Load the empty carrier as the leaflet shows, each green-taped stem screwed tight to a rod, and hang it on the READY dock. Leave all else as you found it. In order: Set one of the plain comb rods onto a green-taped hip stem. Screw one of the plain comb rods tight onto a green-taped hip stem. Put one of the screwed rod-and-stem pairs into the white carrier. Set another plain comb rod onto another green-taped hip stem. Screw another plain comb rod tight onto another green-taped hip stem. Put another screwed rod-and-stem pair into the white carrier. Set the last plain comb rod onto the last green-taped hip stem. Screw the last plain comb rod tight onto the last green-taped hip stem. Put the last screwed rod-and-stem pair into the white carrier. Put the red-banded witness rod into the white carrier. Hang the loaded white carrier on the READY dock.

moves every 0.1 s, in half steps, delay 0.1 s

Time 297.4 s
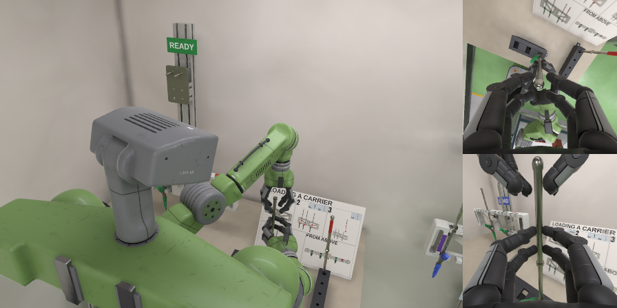C528 R541685472485499599599499515005t518489646i518510647m482510646r482489646e517710344 L542664469500600500600500506019t519517647i518482647m482483647r482517646e484628425

L510496502501412498500
L511498505500394500500e510486506
Re501498503 L510498508500388500500e511492509
Re501502503 L509498510500386500500e511494511
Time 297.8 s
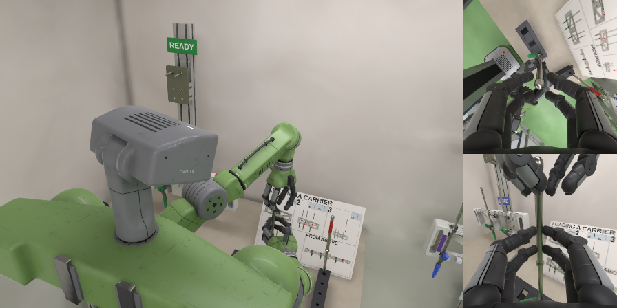C528 R542685472485499599599499515005t518489646i518510647m482510646r482489646e517709344 L545664470500600499570501571019t519517647i518482647m482483647r482517646e486625426

L504500512501384498500e508496512
Re501500503 L500498515503384499500e504492510
Re501502503 L496498516500386500500e504492512
L494496515500386500500e503494514
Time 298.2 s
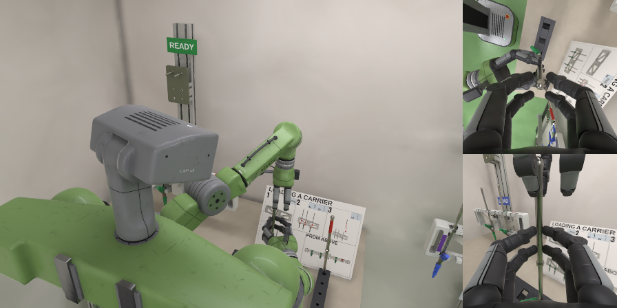C528 R542685472485499599599499515005t518489646i518510647m482510646r482489646e517710344 L546664473500600500503500600019t519517647i518482647m482483647r482517646e487624427

Re501498503 L489498515500386500500e500496511
L486500512500384500500e496500509
L484500508500384500500e492506508
L482498508500384500500e491504505
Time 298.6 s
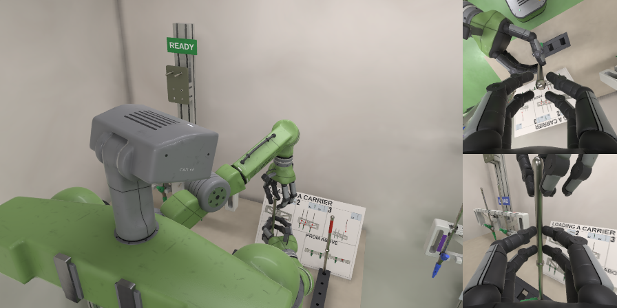C528 R542685472485499599599499515005t518489646i518510647m482510646r482489646e517710344 L544664476500600499427500569019t519517647i518482647m482483647r482517646e487622429

L479496504500386500500e490506504
Re500492500 L478498502500386500500e490510502
L477500497500384500500e490510498
L479498493500384500500e489504495
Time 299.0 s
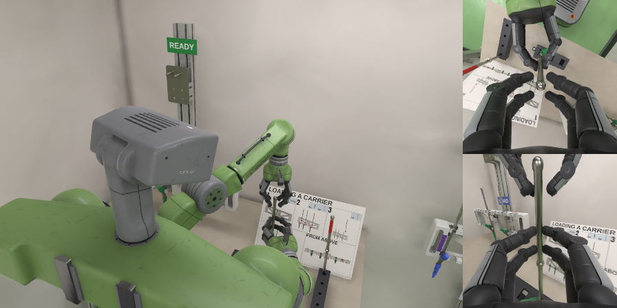C528 R542685472485499599599499515005t518489646i518510647m482510646r482489646e517709344 L541663478501600500402501481019t519517647i518482647m482483647r482517646e484624430

Re501498503 L479502487499386502500e490510494
L482496486500386500500e492508494
L485498483500384500500
L488500482499384502500
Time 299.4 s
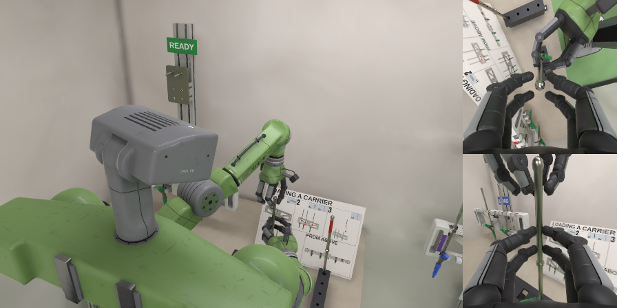C528 R541685472485499599599499515005t518489646i518510647m482510646r482489646e517710344 L537664475500600500450500414019t519517647i518482647m482483647r482517646e481625427

L492496482500386500500
L495500481500384500500
L499500480500384500500
L503498482500388500500
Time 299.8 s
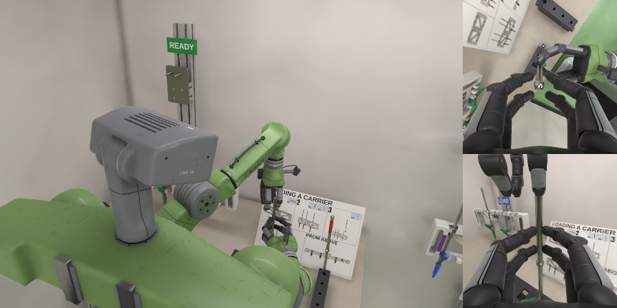C528 R541685472485499599599499515005t518489646i518510647m482510646r482489646e517710344 L537664472500600500532500405019t519517647i518482647m482483647r482517646e480625425

L504498484500402500500
L503498488500422500500
L500498494500454500500
hold
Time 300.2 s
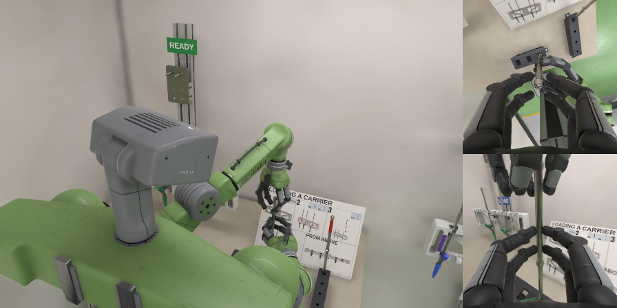C528 R542685472485499599599499515005t518489646i518510647m482510646r482489646e517710344 L539664470500600500578500437019t519517647i518482647m482483647r482517646e481625424

hold
hold
L495498496t500494500i500506500m500505500r500495500
L495496496
Lt500494500i500506499m500506500
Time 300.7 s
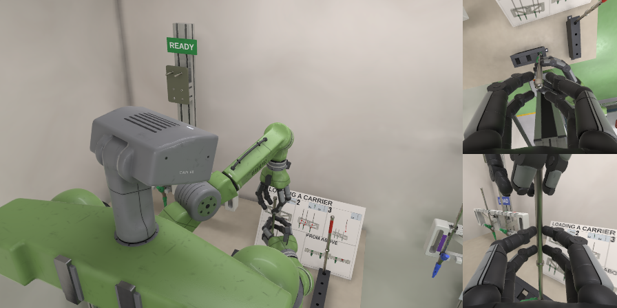C528 R541685472485499599599499515005t518489646i518510647m482510646r482489646e517710344 L539664469500600500578500438014t519515647i518484647m482485647r482515647e481625424

Lt500494500i500507499m500506500r500495500
Lt500494500i500502499m500506500r500495500
Rt500510496i500484493m500486494r500514494 Lt500499499m500506500r500495500
Rt500503499i500495498m500495498r500505498 L496500498i500501499m500505500r500495500
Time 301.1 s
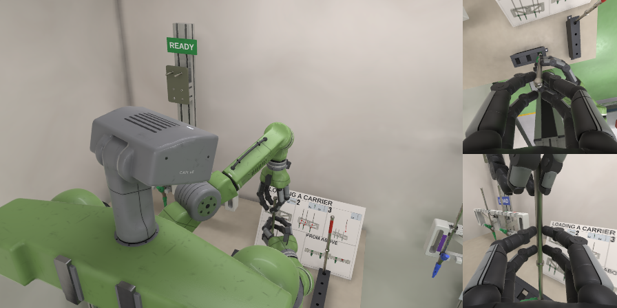C528 R541685472485499599599499515005t518489646i518510647m482510646r482489646e517710344 L539663469500600500578500438008t519510648i518486648m482492647r482509647e481625424

Rt500499500i500501500m500501500r500499500 Lt500498499i500503499m500502500r500497500
Rt500499500i500501500m500501500r500499500 Lt500492498i500509497m500506497r500494497
Rt500498500i500501500m500502500r500498500 Lt500487496i500515494m500512493r500489494
Rt500498500i500502500m500502500r500498500 Lt500486494i500519492m500516491r500485492
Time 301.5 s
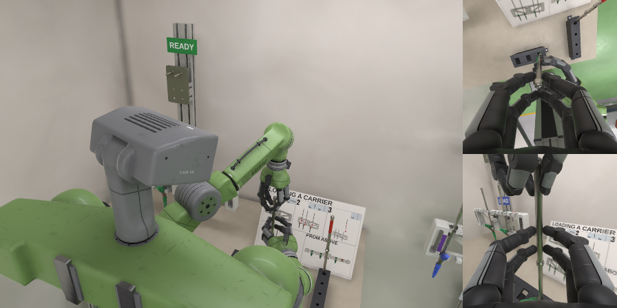C528 R542685472485499599599499515009t518487647i518512647m482512647r482487647e517710344 L539664469500600500578500438006t519509647i518486647m482495646r482507646e481625424

Rt500494500i500507500m500506500r500495500
Rt500492500i500509500m500508500r500492500 Li500520491
Rt500494500m500507500r500494500
Rr500496500 Li500519492
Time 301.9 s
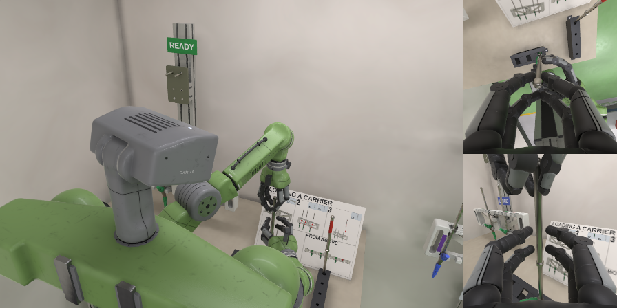C528 R542685472485499599599499515022t518480647i518519647m482518647r482481647e517710344 L539664469500600500578500438005t519508647i518487647m482495646r482506646e481625424

hold
Rm500501500
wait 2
L494500498500504500500
R498500499500496500500 L491500501500530500500
R498500499500492500500 L490498504500560500500
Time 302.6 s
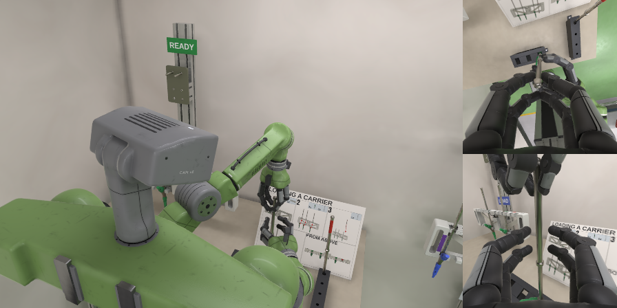C528 R542685472485499599599499515026t518479647i518522647m482521647r482479647e517710344 L539664469500600500577500437005t519508647i518487647m482495646r482506646e481626424

R500498500500486500500 L489500511498588499500
R500498500500478500500 L489500515498606499500
R500498500500470500500 L491500516501614498500
R502498501500466500500 L496500516501614498500
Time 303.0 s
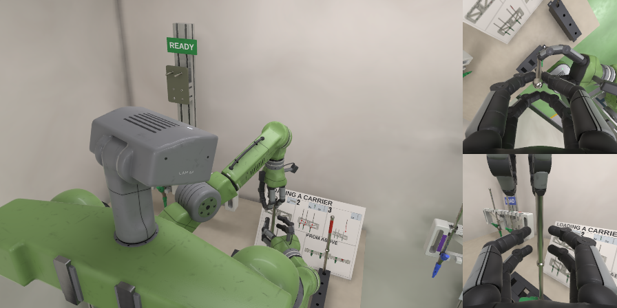C528 R541685472472499596596500528027t518479647i518522647m482521647r482479647e521709350 L537664472500600499519499402005t519508647i518487647m482495646r482506646e481629426

R504498502501464498500 L500500515500614500500
R504498502501462498500 L503498514500616500500
R504498502498460499500 L505500513500616500500
R501498503498460499500 L509500510500616500500
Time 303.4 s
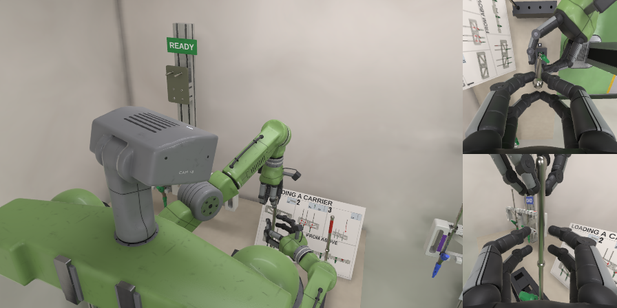C528 R542685472448498585585499552027t518479647i518522647m482521647r482479647e531706361 L538664476500600499439500421005t519508647i518487647m482495646r482506646e483629429

R501498503500462500500 L510498506501614498500
R501498503500464500500 L511498505501614498500
R501498503498468499500 L513500501501616498500e511488505
R499498502498474499500e525474530 L512498496500614500500e509478499
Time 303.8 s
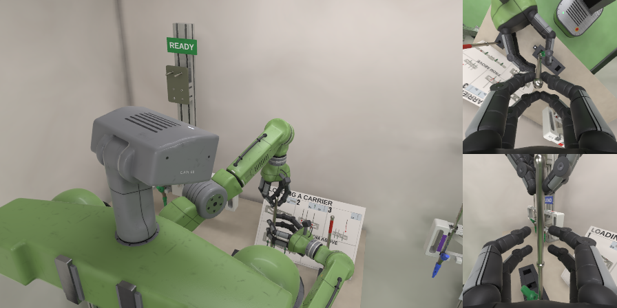C528 R542685472427498568568499573027t518479647i518522647m482521647r482479647e541700372 L541664478500600499400500493005t519508647i518486647m482495646r482506646e486628431

R498498499501482498500 L509498493503600499500e511486500
R496500498501488498500 L504498491501578498500e507496499
R496494500500494500500 L499498493501546498500e504498502
R496498500498498499500
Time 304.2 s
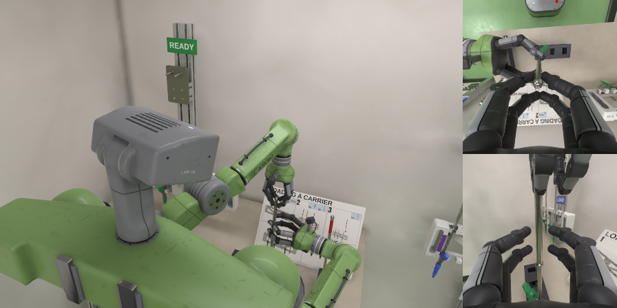C528 R542685472419498559559499581027t518479647i518522647m482521647r482479647e544697376 L544664477500600499417501556005t519508647i518486647m482495646r482506646e487625430

hold
hold
R495498496
R496498494t500503500i500496500m500497500r500503500
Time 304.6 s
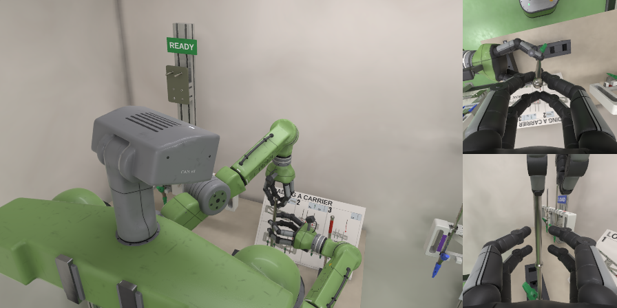C528 R542685473419499558558500581027t518479647i518522647m482521647r482479647e545697376 L544664477501600500419501558005t519508647i518486647m482495646r482506646e487626430

Rt500505500i500494500m500495500r500505500
Rt500505500i500494500m500495500 L494500498
R494500498t500505500i500494499m500495500r500505500
Rt500505500i500494499m500495500r500505500
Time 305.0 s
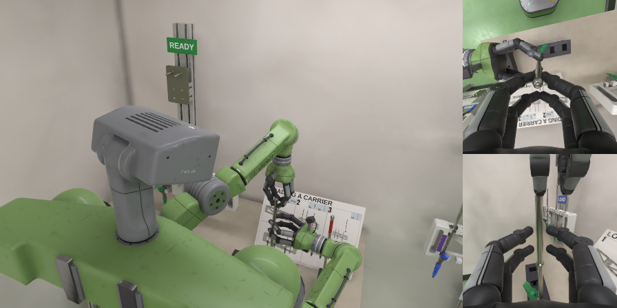C528 R542685472419499559559499581018t518483647i518517647m482518647r482482647e544698376 L544664477501600500418501558005t519508647i518486647m482495646r482506646e487626430

Rt500505500i500494500m500495500r500505500
Rt500505500i500495500m500495500r500505500 Li501520491
Rt500505500i500501500m500494500r500505500
R496498498t500501500i500501499m500499500r500505500
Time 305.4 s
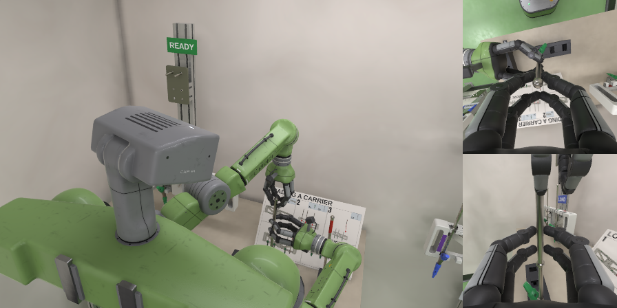C528 R542685472419499559559500581008t518489647i518513647m482513647r482488647e544698376 L544664477500600500418501558005t519508647i518486647m482495646r482506646e487626430

Rt500505498i500491497m500493497r500506498
Rt500512494i500478491m500482491r500516492
Rt500519490i500470485m500472484r500526485
Rt500520489i500469483m500471483r500528483
Ri500471484 Lt499489495i501520491
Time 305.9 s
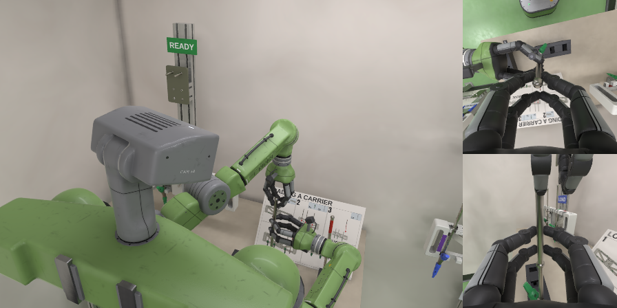C528 R542685472419499558558500581000t518492646i518508646m482508645r482492646e544698376 L544664477501600499418501558005t519506646i518485647m482495646r482506646e487625430

Ri500480488m500480488r500521487 Lt499494497i501523490
Ri500479487m500481488 Lt499496498i501524490
R509498493500500500500t500516491i500478487m500479488r500521488 Li501524490
Li501524490
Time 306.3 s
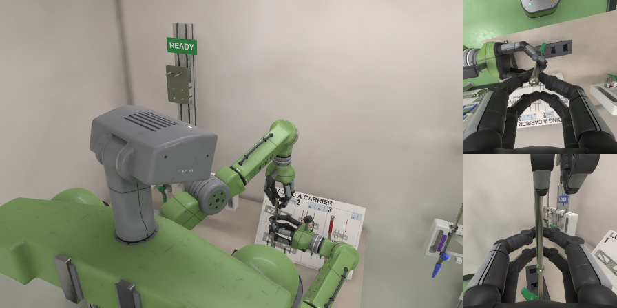C528 R541685473419499558558499581000t518494645i518503644m482503643r482497644e544698376 L544664477501600499418501558004t518503645i518483648m482495646r482506646e487625430

R508498492500502500500 L491500501501504503500i501524490
R506498492500516500500t500498501i500502501m500503501r500498501 L493500501501516503500i501524490
R504498491500530500500t500505498i500491497m500492497r500509496 L494500500502530501500t501496499
R503498488501536498500t500512494i500482490m500483490r500518490 L494498498502536501500t501497499e501500503
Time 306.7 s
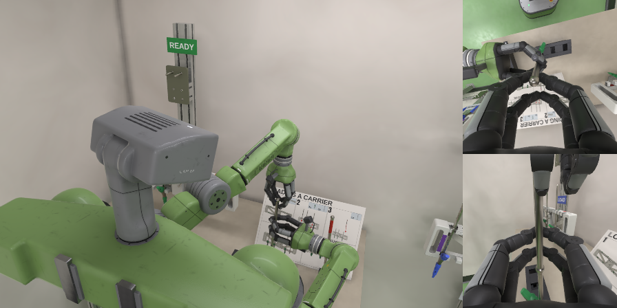C528 R541685473423498564564500577000t518494645i518503645m482503644r482496645e540701371 L545664477500600499423501563004t518503645i518483648m482495646r482506646e487625430

R503498488500536500500t500517491i500476485m500477486r500524485 L495498496502538501500
R502498490500538500500i500479486 L497498497502538501500i500523490
R502500490500538500500t500519490i500477485m500476485r500527484 L497500497500538500500
R500498494500538500500m500477486r500526484 L500498496500538500500t500492496i500516493m500515492r500485493
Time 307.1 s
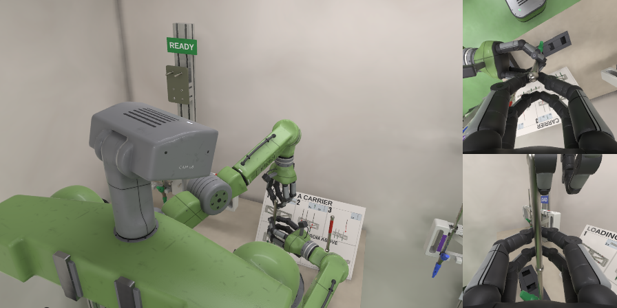C528 R541685472439499580580499561000t518493646i518501644m482502644r482495645e533704363 L546664476500600500439500579000t519502645i518491646m482495646r482506646e488625430

R497498497502536501500 L500498494500536500500
R495498496502536501500 L499498493500536500500
R493498495500538500500e477508473 L499498493501538498500e500490496
R493498495500538500500 L499498491501538498500
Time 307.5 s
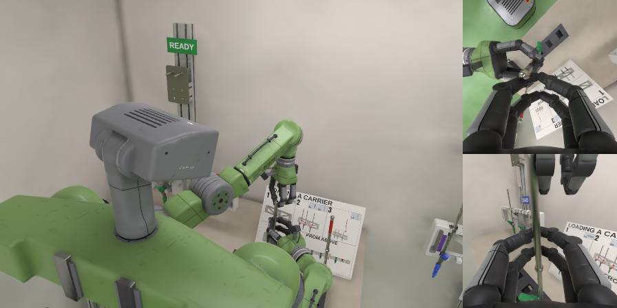C528 R541685472465499594594500535000t518492647i518501644m482503644r482494646e521708350 L547664475500600499465501594000t519503645i518492646m482495646r482506646e489625430

R493498497502538501500 L501498492501538498500
R493500497500536500500e484502476 L501496492501538498500t500498499i500506497m500507497r500494497e503498497
R493498497500534500500 L501498492500534500500t500501500i500502499m500503499r500497499
R495498496502522501500 L499498493500520500500r500498499
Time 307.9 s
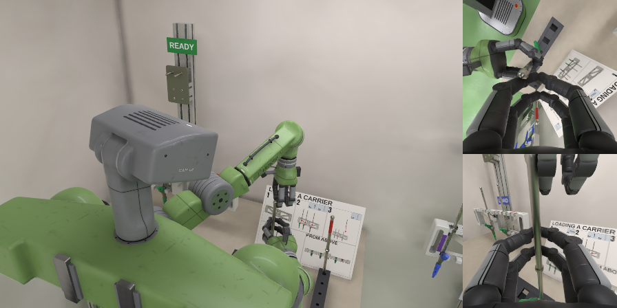C528 R541685472491500600600499509000t518492647i518501644m482503644r482493646e516710341 L548664474500600499492501600000t519503645i518491646m482495646r482507646e489624429

R495496496503508499500
R496500498
Lm500503498
hold
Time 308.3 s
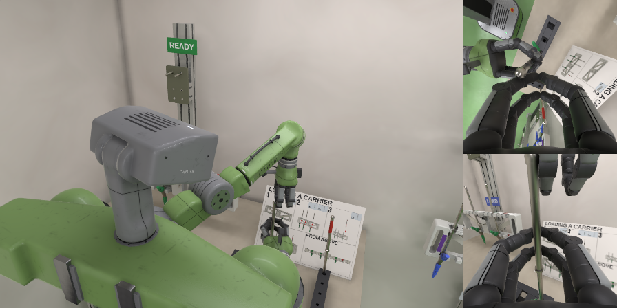C528 R541685471498499600600499502000t518492647i518501644m482503644r482493646e515709340 L548664474500600499497501600000t519504645i518491646m482494646r482507646e489624429

hold
Lt500498500i500503499
Rt500519490i500479487m500478487r500527484 Lt500499500m500502499r500498499
Rt500507494i500493494m500492494r500512491 Lt500509502i500494501m500492501r500508501
Rt500488499i500516501m500515501r500489499 Lt500521501i500481501m500477501r500522501
Rt500478500i500529502m500528502r500475500 Lt500526501i500474501m500470501r500529501
Rt500478502i500528504m500527503 Lt500523499m500476500r500523500
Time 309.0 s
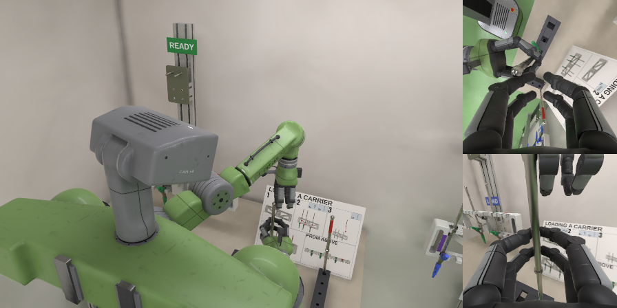C528 R541685471498499600600499502014t518482645i518513645m482514645r482486645e515709340 L548664474500600499497501600030t519522647i518476647m482477647r482524647e489624429

Ri500519502
Rt500495500m500507500 Li500495499
Rt500499500i500502500r500498500 Lt500502500m500499500r500501500
hold
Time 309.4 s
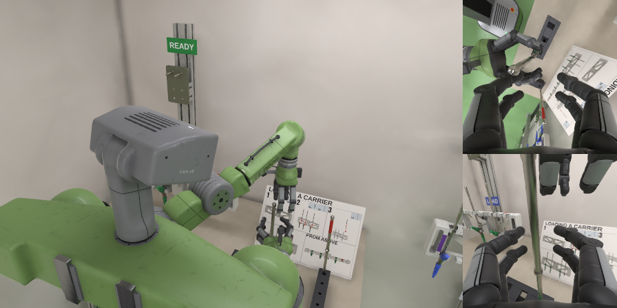C528 R541685471498499600600499502045t518469647i518531647m482531646r482469646e515709340 L548664474500600499497501600056t519536646i518464646m482464647r482536647e489624429

Rt500501500
Rm500499500r500501500
Rt500501500i500499500
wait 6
L493498497
hold
hold
R497498497500496500500t500501500i500499500
